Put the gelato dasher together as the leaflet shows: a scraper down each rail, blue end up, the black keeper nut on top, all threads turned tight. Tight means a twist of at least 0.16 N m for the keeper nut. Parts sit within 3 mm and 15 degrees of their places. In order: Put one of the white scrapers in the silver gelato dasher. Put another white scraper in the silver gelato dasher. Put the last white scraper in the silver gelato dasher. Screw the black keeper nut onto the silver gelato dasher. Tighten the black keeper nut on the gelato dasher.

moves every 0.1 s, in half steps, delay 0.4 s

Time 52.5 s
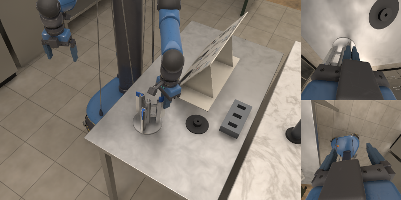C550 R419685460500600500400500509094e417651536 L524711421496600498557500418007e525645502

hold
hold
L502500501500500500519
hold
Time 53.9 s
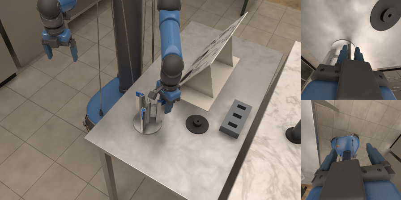C550 R419685460500600500400500509094e417651536 L524714421496600497557500418026e525645502

L500436500
L500458500
L500480500
L500494500
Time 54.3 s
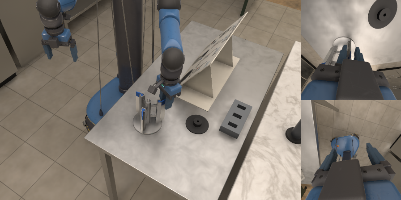C550 R419685460500600500400500509094e417651536 L524702421496600497557499418026e525645503

hold
hold
B501498502
B505494509
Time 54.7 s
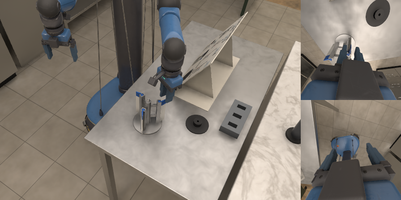C550 R419685460500600500400500509094e417651536 L524696421496600497557500418026e525645502

B510488518
B515481527
B520475535
B525470544
B529466551
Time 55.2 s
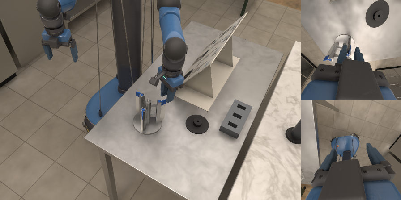C550 R419684457500600500400500506094e415651532 L526696421496600497559500419026e524645502

B532463556
B535460560
B537458564
B538457567
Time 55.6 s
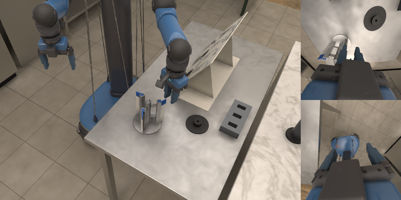C550 R419685441500600500400500493094e406651516 L530696419497600496569500428026e518645500

B539457567
B538457565
B537459563
B534461561
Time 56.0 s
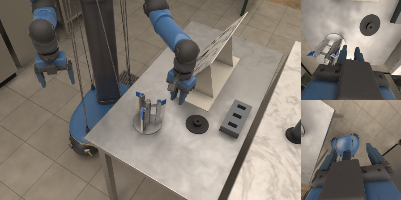C550 R425685418500600500403500474094e397651489 L537696418497600496582500442026e510645495

B531464556
B528467550
B524472542
B519477534
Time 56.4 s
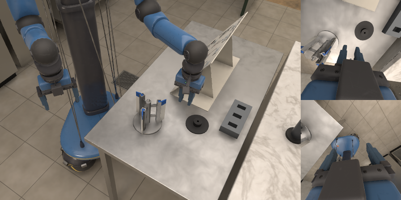C550 R434685396500600500410500456094e394651460 L545696418498600496591500459026e503645488

R501498502 B514483526
B509488517
B504495508
hold
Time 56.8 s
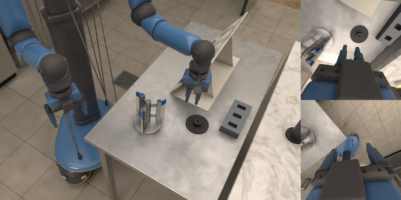C550 R444685382500600500417500444094e394651441 L550697419499600496596500472026e499645483

hold
hold
hold
hold
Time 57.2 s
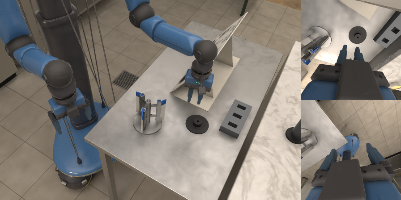C550 R446685379500600500419500442094e395651436 L551697419499600495597500475026e499645482

L504512495500498500530
L507526496502494501500
L516550494502490499500
L526570491504488499500
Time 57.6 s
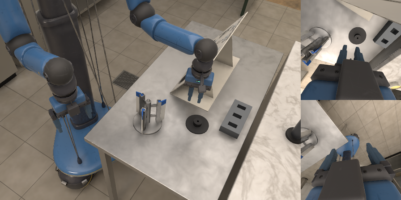C550 R446685380500600500419500442094e395651436 L552696420499600495597500475026e499645482

L528580489504486499500
L527576487502486499500
L519558491502488499500
L512534495
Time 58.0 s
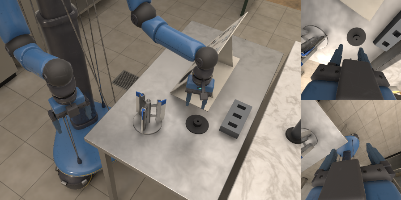C550 R446685380500600500419500442094e395651436 L555707418499600498598500482056e502643478

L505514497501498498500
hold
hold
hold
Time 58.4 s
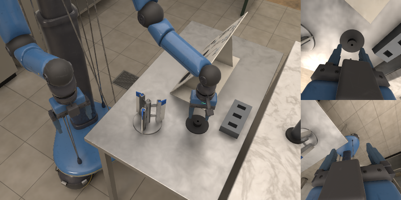C550 R446685380500600500419500442094e395651436 L559720416500600500599500490056e507638473

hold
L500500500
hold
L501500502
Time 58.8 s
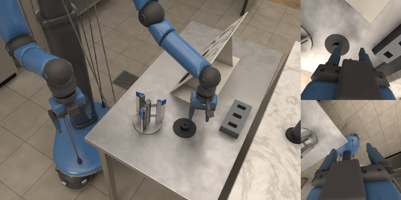C550 R446685380500600500419500442094e395651436 L559720416500600500599500490056e507638472

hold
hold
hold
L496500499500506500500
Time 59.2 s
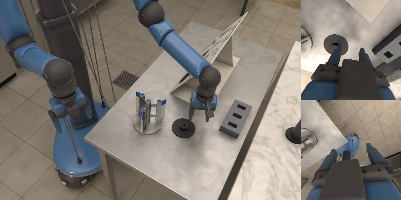C550 R446685380500600500419500442094e395651436 L560721416500600500599500490056e507638472

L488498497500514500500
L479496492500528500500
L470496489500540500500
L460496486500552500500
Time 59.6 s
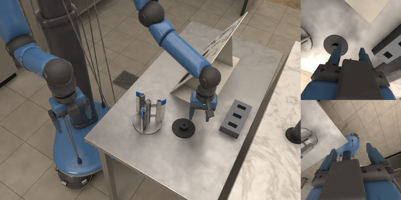C550 R446685380500600500419500442094e395651436 L559721416500600500599500488056e507638472

L457494483500562500500
L460494486500558500500
L466496488500546500500
L476498491500532500500
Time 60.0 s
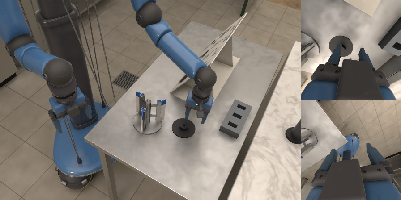C550 R446685380500600500419500442094e395651436 L553720414500600500592500460056e503640473

L487498494500520500500
L494498498
L498498499499502502500
hold
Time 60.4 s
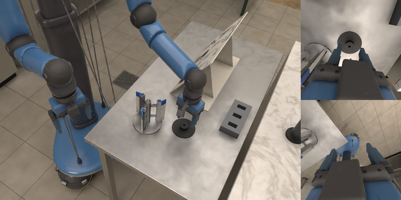C550 R446685380500600500419500442094e395651436 L546719411501600500572499430056e499642474

L502500501500500500500
hold
hold
hold
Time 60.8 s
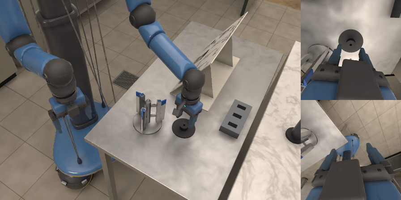C550 R446685380500600500419500442094e395651436 L545719411500600499569500427056e499642474

L498508499
L499520502
L499534502
L499544502
L500538500
L500524500
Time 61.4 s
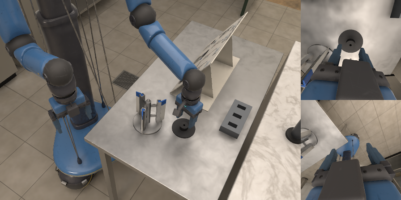C550 R446685380500600500419500442094e395651436 L545720411500600500569500427056e500642474

L500510500500500500500
hold
hold
L499500502500500500460
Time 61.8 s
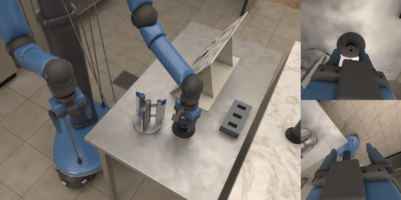C550 R446685380500600500419500442094e395651436 L545728411500600500569500427056e501640471

L500500500500500500460
L500500500500500500460
hold
hold
L500500500500500500460
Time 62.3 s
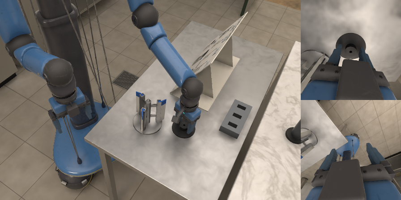C550 R446685380500600500419500442094e395651436 L545729411500600500569500427056e502640471

L500500500500500500490
L500498500500500500490
L500498500500500500490
L500500500
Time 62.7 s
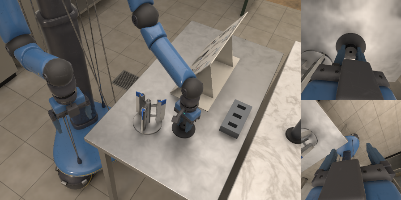C550 R446685380500600500419500442094e395651436 L545729411500600500569500427034e502640471

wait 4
L500488500
L500472500
L498448501
L498424501
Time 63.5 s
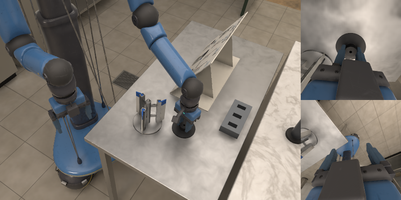C550 R446685380500600500419500442094e395651436 L545729411500600500569500427034e502640471

L500400500
L498386499500498500500
L487388500502490501500
L473398500502480501500
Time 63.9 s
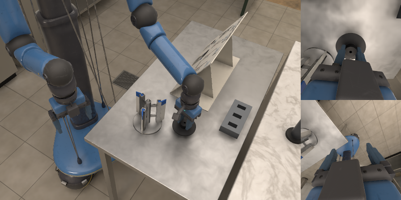C550 R446685380500600500419500442094e395651436 L545721411500600500569500427034e499642475

L454420501502466501500
L434442504500452500500
L421464506500442500500
L416482511499438502500
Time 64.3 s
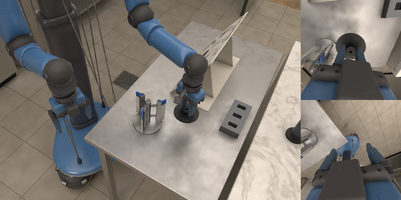C550 R446685380500600500419500442094e395651436 L543697411500600500572499431034e496644477

L416498515499438502500
L422508517501440502500
L439512516502450501500
L455512512500460500500
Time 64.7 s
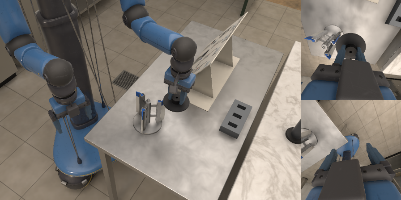C550 R446685380500600500419500442094e395651436 L528686412501600500593499462034e489647481

L471508508499474502500
L482504505499484502500
L491502504
hold
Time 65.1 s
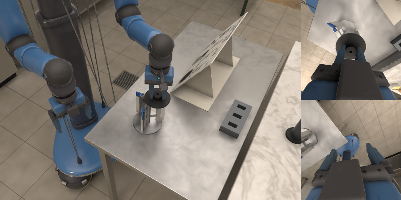C550 R446685380500600500419500442094e395651436 L513688416501600500600499503034e483649488

hold
hold
hold
hold
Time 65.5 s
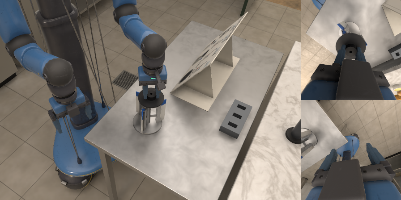C550 R446685380500600500419500442094e395651436 L510689417500600500599500513034e482650489

hold
L498500501
L494502500
L492504500
L491504502
L493504502
L493504502
L494506500
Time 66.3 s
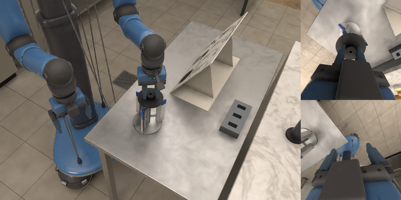C550 R446685380500600500419500442094e395651436 L509690417500600500599500513034e482650489

L496508499
L500510500
L499510502
L499508502
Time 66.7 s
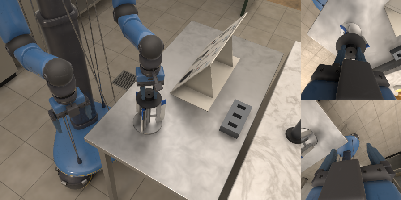C550 R446685380500600500419500442094e395651436 L507691417500600500599500513034e481650490

L500508500
L500508500
L500498500
hold
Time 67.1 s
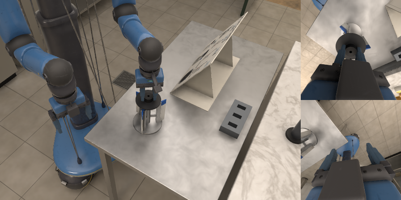C550 R446685380500600500419500442094e395651436 L507693417500600500599500513034e481650491

hold
hold
hold
hold
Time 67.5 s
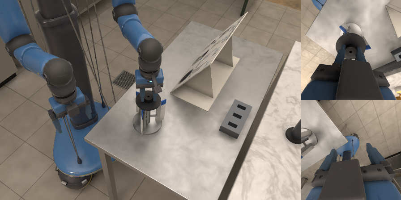C550 R446685380500600500419500442094e395651436 L507693417500600500599500513034e481650491

L500498500500534500500
L500498500500570500500
L500500500500594500500
L500500500500608500500
L500500500500614500500
L500500500500616500500
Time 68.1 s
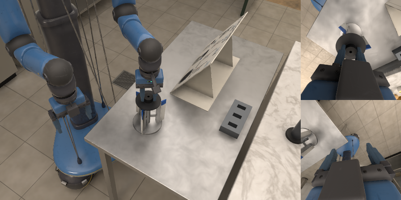C550 R446685380500600500419500442094e395651436 L507693417500600500600500495034e481650491

L500500500500616500500
L499500502500614500500
L499500502500614500500
L499500502500616500500
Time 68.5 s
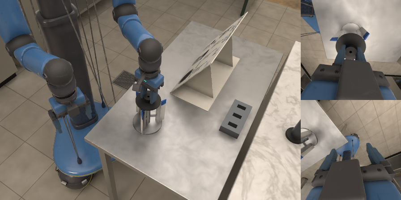C550 R446685380500600500419500442094e395651436 L507693417500600500565500424034e481650491

L499500502500616500500
L499500502500616500500
L499500502500616500500
L499500502500616500500
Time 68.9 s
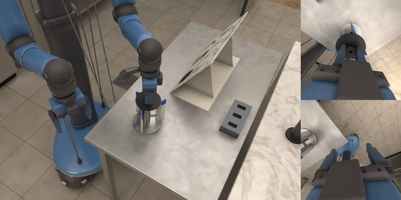C550 R446685380500600500419500442094e395651436 L507694417500600500484500401034e481650491

L499500502500614500500
L499500502500616500500
L499500502500616500500
L499500502500614500500
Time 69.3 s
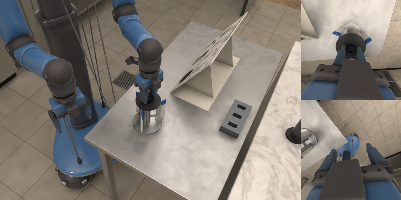C550 R446685380500600500419500442094e395651436 L507694417500600500414500450034e481650491

L499500502500614500500
L499500502500616500500
L499500502500616500500
L501500502500616500500
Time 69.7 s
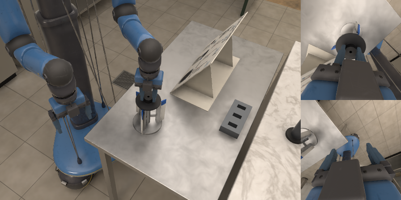C550 R446685380500600500419500442094e395651436 L507694417500600500406500534034e481650491

L501500502500616500500
L499500502500614500500
L500500500500614500500
L500500500500614500500
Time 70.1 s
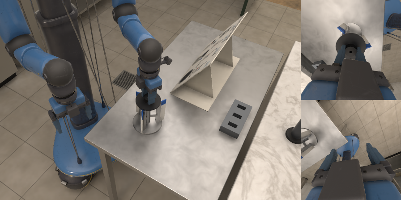C550 R446685380500600500419500442094e395651436 L507694417500600500466500594034e481650491

L500500500500602500500
L500500500500582500510
L500500500500548500500
hold
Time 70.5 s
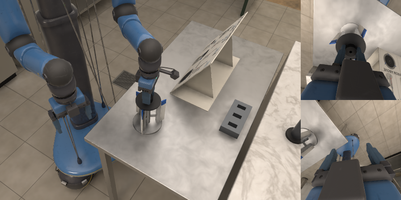C550 R446685380500600500419500442094e395651436 L507694417500600500550500587034e481650491

L500500500500502500500
L500500500500494500500
L500498500500466500500
L500498500500434500500
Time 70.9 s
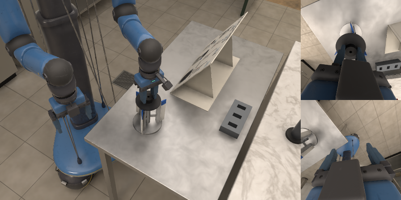C550 R446685380500600500419500442094e395651436 L507694417500600500585500552044e481650491

L500500500500410500500
L499500502500394500500
L499500502500388500500
L500500500500388500500
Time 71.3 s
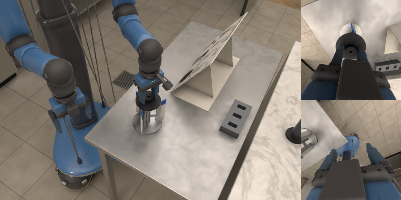C550 R446685380500600500419500442094e395651436 L507694417500600500575500566044e481650491

L500498500500386500500
L500498500500386500500
L500500500500386500500
L500500500500386500500
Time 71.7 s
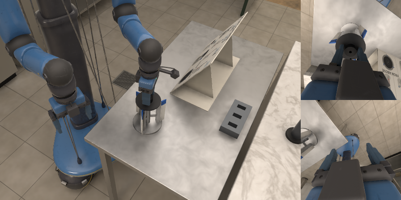C550 R446685380500600500419500442094e395651436 L507694417500600500505500600044e481650491

L500500500500388500500
L500500500500388500500
L500500500500386500500
L500498500500386500500
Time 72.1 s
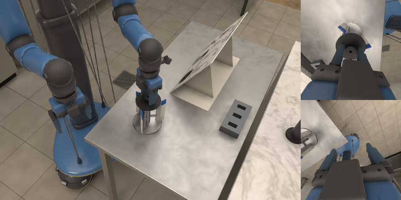C550 R446685380500600500419500442094e395651436 L507694417500600500428500569044e481650491

L500498500500386500500
L500500500500386500500
L499500502500388500500
L499500502500388500500
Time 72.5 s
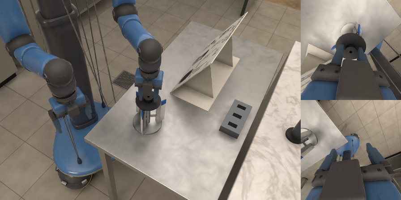C550 R446685380500600500419500442094e395651436 L507694417500600500400500490044e481650491

L500500500500386500500
L500498500500386500500
L500498500498386499500
L500500500498388499500
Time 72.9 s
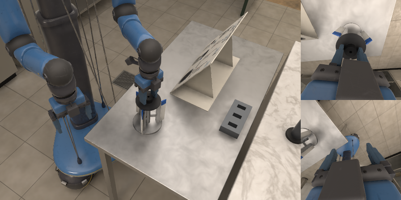C550 R446685380500600500419500442094e395651436 L507694417500600500442500418044e481650491

L500500500500388500500
L500500500500386500500
L500500500500386500500
L499500502500388500500
